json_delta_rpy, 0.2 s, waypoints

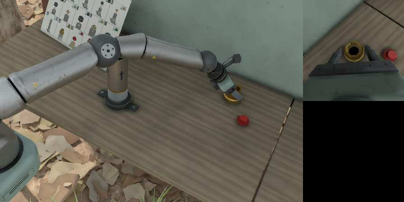R 744 -499 47, 50 -45 -74, -67 -74 0, 74. Base. Camera -305 -671 967, 63 31 -71, 50 -87 6

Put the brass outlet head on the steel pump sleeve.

{"arm": {"position": {"x": 0.0, "y": 0.2, "z": 0.3}, "grip": 0.33}}
